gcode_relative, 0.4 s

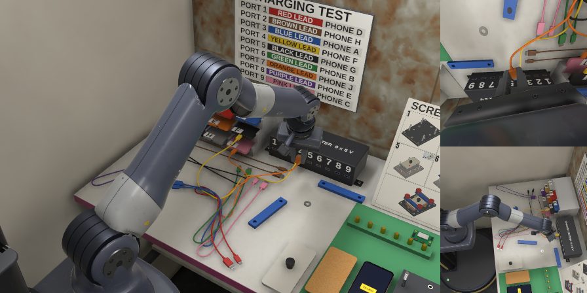R 668 -115 96, 25 8 -96, -29 96 0, 15. Base. Camera -325 -537 980, 65 44 -62, 55 -83 -2

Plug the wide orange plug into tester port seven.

G91 G1 X33.7 Y-53.9 Z-45.2 A-0.1 B0.0 C-14.5 S0.0
